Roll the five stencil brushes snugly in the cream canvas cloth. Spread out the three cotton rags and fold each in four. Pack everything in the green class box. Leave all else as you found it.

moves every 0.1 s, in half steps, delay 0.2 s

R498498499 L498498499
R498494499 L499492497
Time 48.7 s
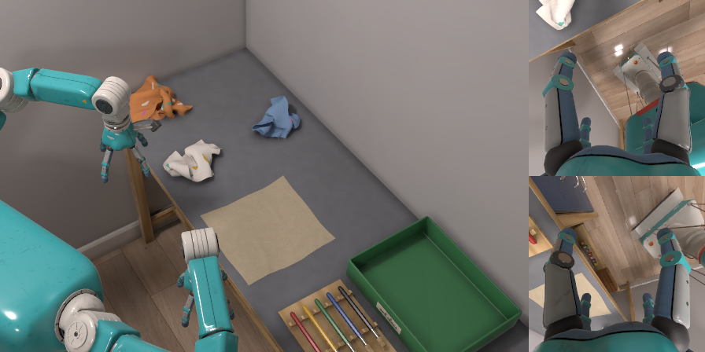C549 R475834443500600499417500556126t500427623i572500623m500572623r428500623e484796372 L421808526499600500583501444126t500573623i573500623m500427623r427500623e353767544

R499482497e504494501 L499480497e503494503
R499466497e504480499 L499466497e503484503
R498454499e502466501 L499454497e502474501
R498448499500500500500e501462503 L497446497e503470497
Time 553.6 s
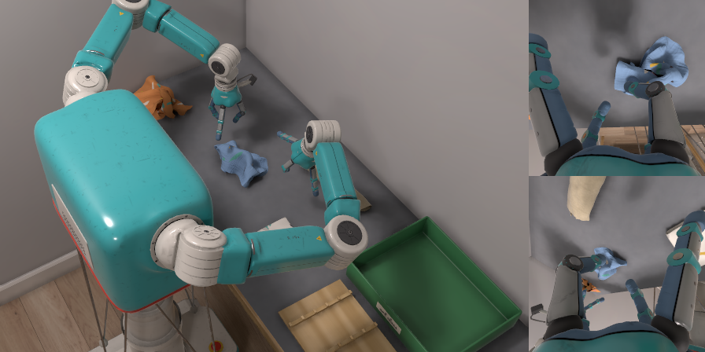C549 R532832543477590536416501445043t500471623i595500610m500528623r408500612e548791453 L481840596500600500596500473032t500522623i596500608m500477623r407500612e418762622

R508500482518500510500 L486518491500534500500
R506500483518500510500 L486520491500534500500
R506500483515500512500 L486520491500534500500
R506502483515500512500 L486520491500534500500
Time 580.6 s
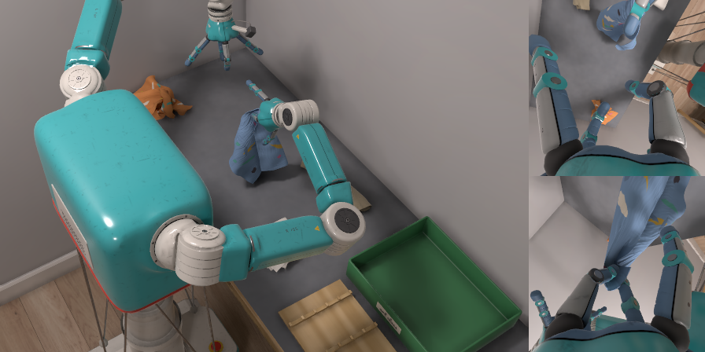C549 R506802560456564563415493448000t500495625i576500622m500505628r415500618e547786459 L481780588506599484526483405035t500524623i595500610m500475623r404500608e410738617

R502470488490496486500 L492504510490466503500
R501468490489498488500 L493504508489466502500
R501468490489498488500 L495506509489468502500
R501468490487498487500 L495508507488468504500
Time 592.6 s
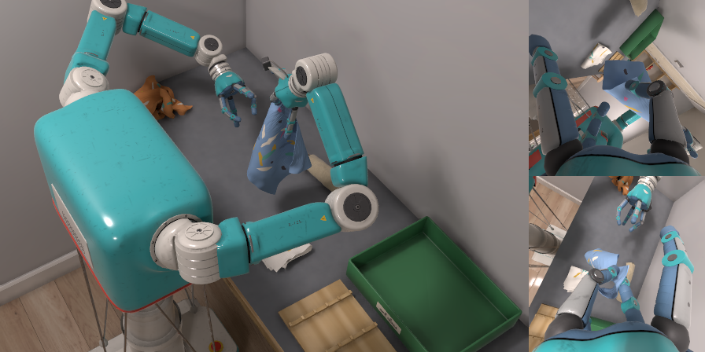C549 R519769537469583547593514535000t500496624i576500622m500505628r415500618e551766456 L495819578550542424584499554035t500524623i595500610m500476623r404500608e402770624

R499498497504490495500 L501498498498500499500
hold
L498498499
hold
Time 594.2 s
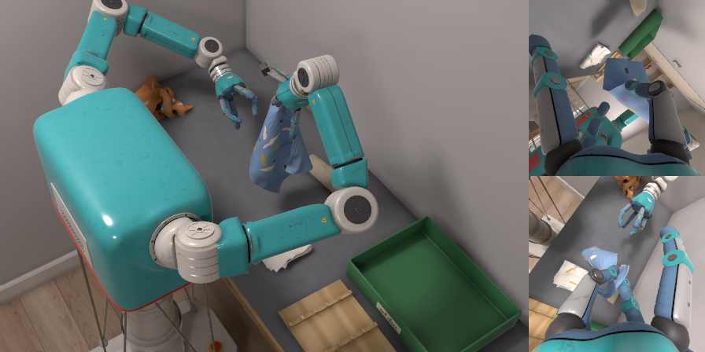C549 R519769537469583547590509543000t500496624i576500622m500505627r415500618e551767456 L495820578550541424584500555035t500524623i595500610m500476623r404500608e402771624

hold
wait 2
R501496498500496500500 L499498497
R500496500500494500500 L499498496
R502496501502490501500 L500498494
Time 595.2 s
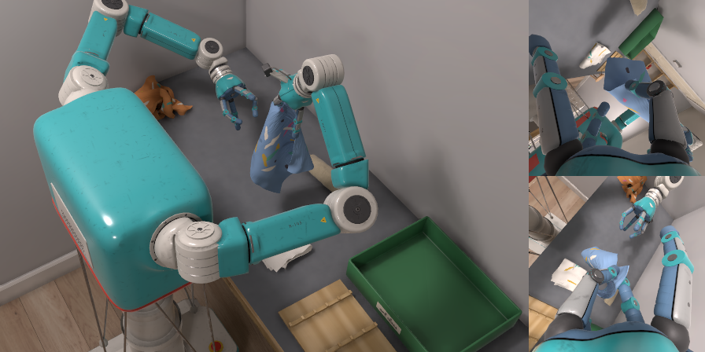C549 R520769537465582545586509550000t500496624i576500622m500505628r415500618e550767456 L496820577550541424584500555035t500524623i595500610m500476623r404500608e402771624

R503496503500478500500 L500498494
R503496503500478500500 L501498492
R505498504500478500500 L499498491499500497500
R505498504500476500500 L499500489
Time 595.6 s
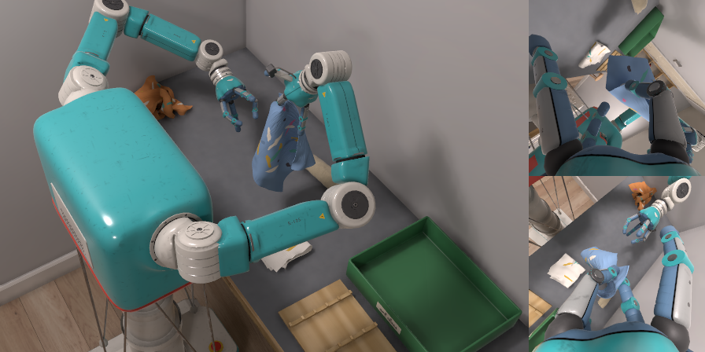C549 R521769538458582539577509564000t500496624i576500622m500505628r415500618e549767459 L496820576550540423584500555035t500524623i595500610m500476623r404500608e402771624

R503498503501476498500 L499500489498500499500
R503498503501476498500e494488513 L499498489
R503498503500478500500e495480507 L500498487498500499500
R503496503500478500500 L501500490
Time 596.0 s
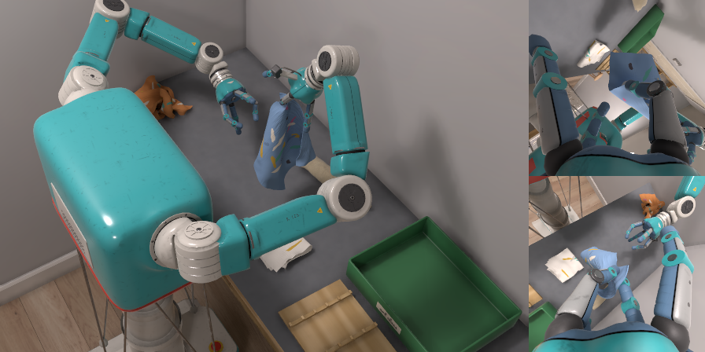C549 R522769539452582531564509576000t500496624i576500622m500505628r415500618e548766463 L496821574551539423584500555035t500524623i595500610m500476623r404500608e403772624

R503498503500476500500e494478513 L501500492
R502498505500476500500 L499500491
R505496504501478498500e490480518 L499498491499500497500
R503496503501478498500 L501498492
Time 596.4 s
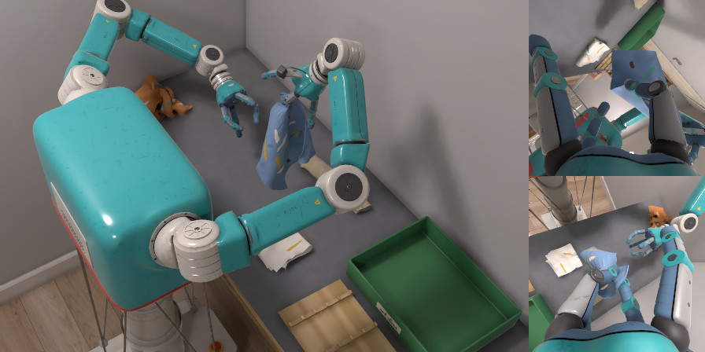C549 R523769539447582522550509586000t500496624i576500622m500505628r415500618e546762465 L497821571551538423584500555035t500524623i595500610m500476623r404500608e404773624

R503498503500476500500e486482521 L498498493
R503498503500478500500e488476517 L500498494
R503498503500480500500 L500498494
R502496501500484500500 L498498493
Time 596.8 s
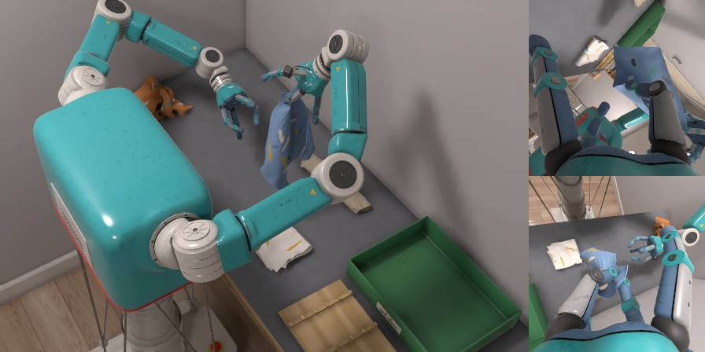C549 R524769540445582513535509593000t500496624i576500622m500505628r415500618e544758469 L497821570551537422584500555035t500524623i595500610m500476623r404500608e404774624

R502498501498488499500 L498498495498500499500
R499498502501490498500
R499498502501494498500 L499498497
hold
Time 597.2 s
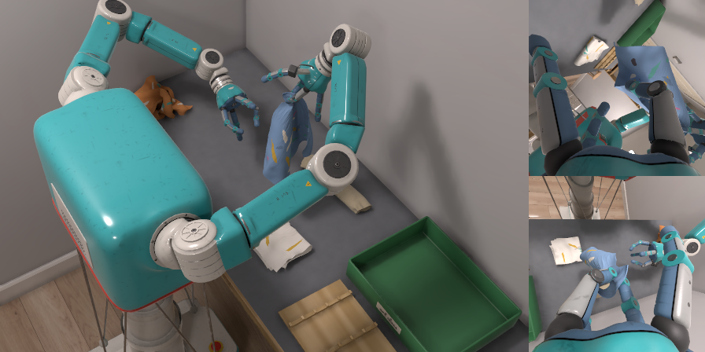C549 R525769541444582506524509597000t500497624i576500622m500505628r415500618e541755473 L497821569551536422584500555035t500524623i595500610m500476623r404500608e404774624

R499496497
hold
hold
hold
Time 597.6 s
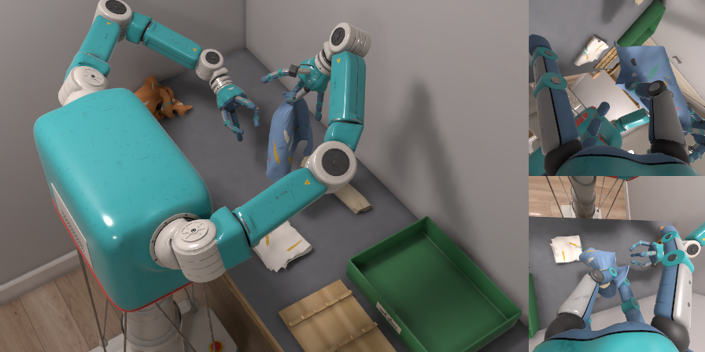C549 R525769541444583505522509597000t500497624i576500622m500505627r415500618e540754474 L497822569551536422584500555035t500524623i595500610m500476623r404500608e404775624

hold
hold
R498496499500498500500
hold
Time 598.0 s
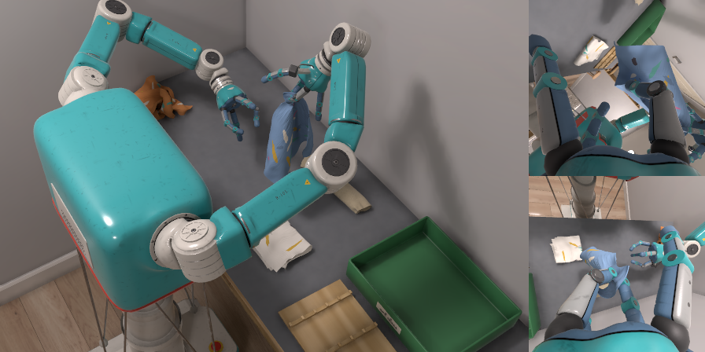C549 R525769541444583505522509597000t500497624i576500622m500505627r415500618e540754474 L497822569551536422584500555035t500524623i595500610m500476623r404500608e404775624

hold
hold
hold
hold
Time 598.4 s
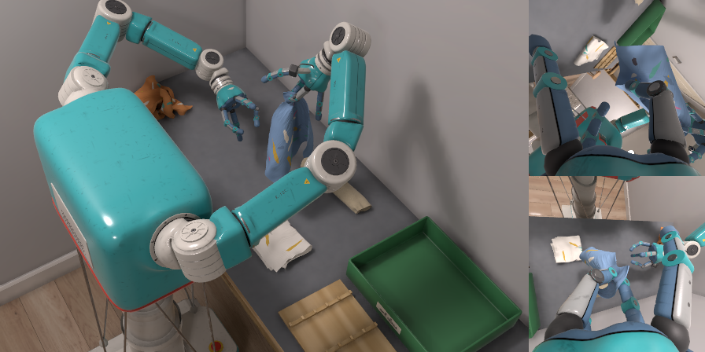C549 R525769541444583505522509597000t500497624i576500622m500505627r415500618e540754474 L497822569551536422584500555035t500524623i595500610m500476623r404500608e404775624

hold
hold
hold
hold
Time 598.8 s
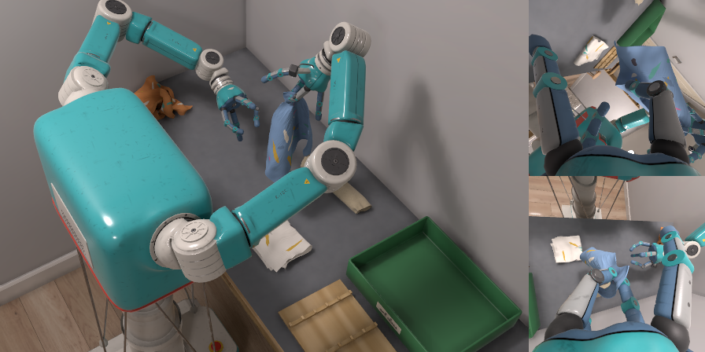C549 R525769541444583505522509597000t500497624i576500622m500505627r415500618e540754474 L497822569551536422584500555035t500524623i595500610m500476623r404500608e404775624

hold
hold
hold
hold
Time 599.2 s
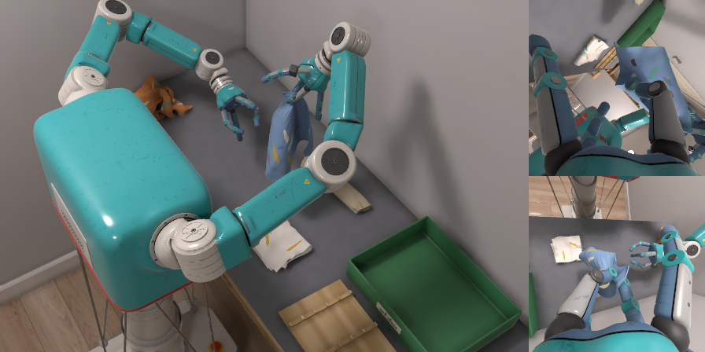C549 R525769541444583505522509597000t500497624i576500622m500505627r415500618e540754474 L497822569551536422584500555035t500524623i595500610m500476623r404500608e404775624

hold
hold
hold
hold
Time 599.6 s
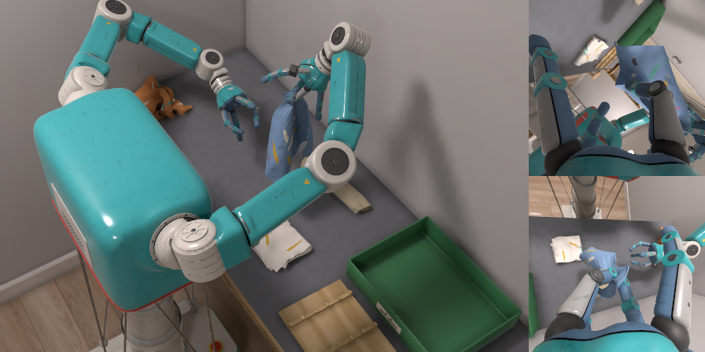C549 R525769541444583505522509597000t500497624i576500622m500505627r415500618e540754474 L497822569551536422584500555035t500524623i595500610m500476623r404500608e404775624

hold
hold
hold
hold
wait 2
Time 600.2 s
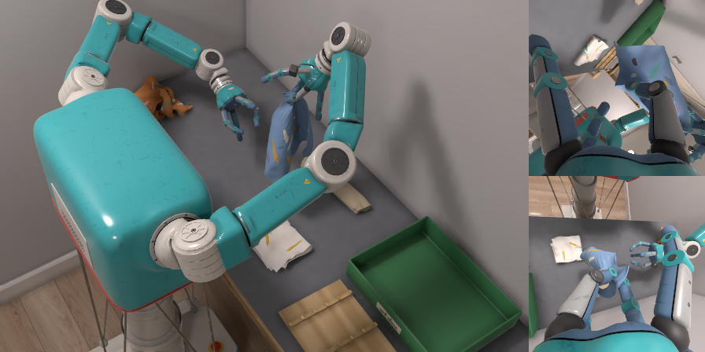C549 R525769541444583505522509597000t500497624i576500622m500505627r415500618e540754474 L497822569551536422584500555035t500524623i595500610m500476623r404500608e404775624

hold
hold
hold
hold
hold
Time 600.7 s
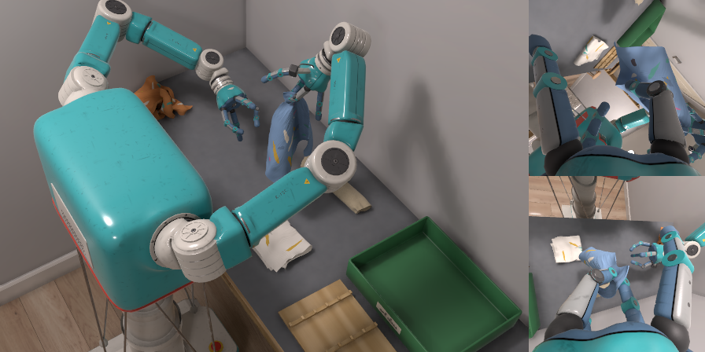C549 R525769541444583505522509597000t500497624i576500622m500505627r415500618e540754474 L497822569551536422584500555035t500524623i595500610m500476623r404500608e404775624

hold
hold
hold
hold
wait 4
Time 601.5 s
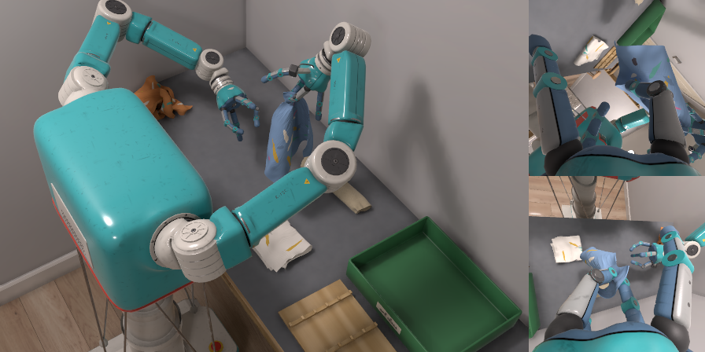C549 R525769541444583505522509597000t500497624i576500622m500505627r415500618e540754474 L497822569551536422584500555035t500524623i595500610m500476623r404500608e404775624

L501496498t500501500m500499500
L506494496t500509500m500491500
L512492496t500512500m500488500
L517488493
L518488491
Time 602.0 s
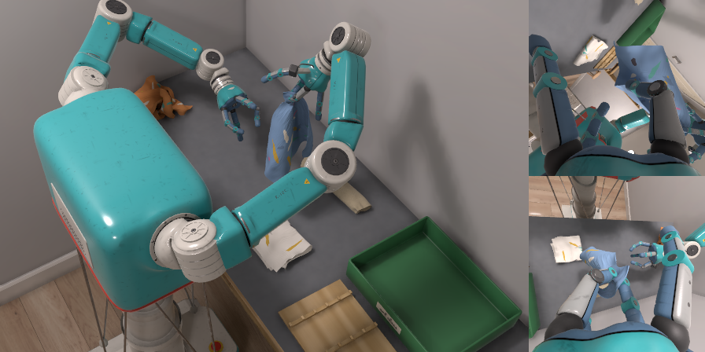C549 R525769541444583505522509597000t500497624i576500622m500505627r415500618e540754474 L498821569551536422583500555040t500527623i595500610m500474623r404500608e404775624

L515488493
L512490496
L507494498
hold
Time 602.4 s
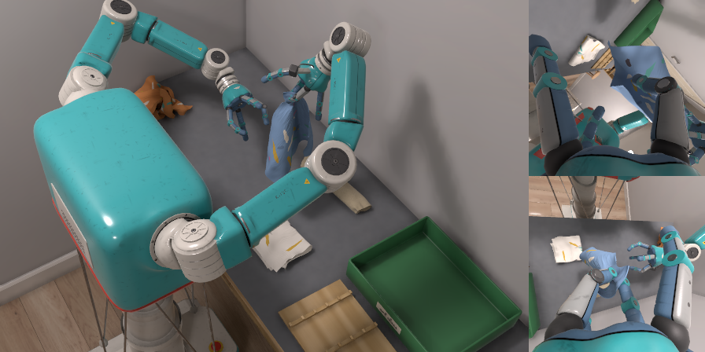C549 R525769541444583505522509597000t500497624i576500622m500505627r415500618e540754474 L501819567551536422584500555059t500536623i595500610m500464623r404500608e408774624

hold
hold
L497498497t500499500i501500499m500501500
L498500489495500496500t500494500m500509500
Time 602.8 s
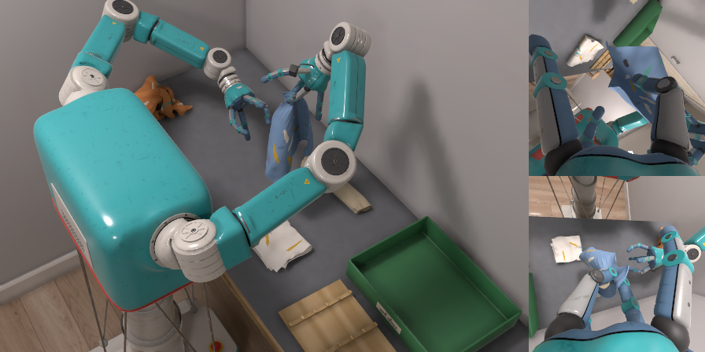C549 R525769541444583505522509597000t500497624i576500622m500505627r415500618e540754474 L502819567551536422584500555059t500536623i595500610m500464623r404500608e409774623

L496502480488500492500m500510500
L495506473483500488500t500494500i502500498m500505500
L496506469481500487500t500498500
L497506465482500490500t500494498i501500499m500507498r501500501
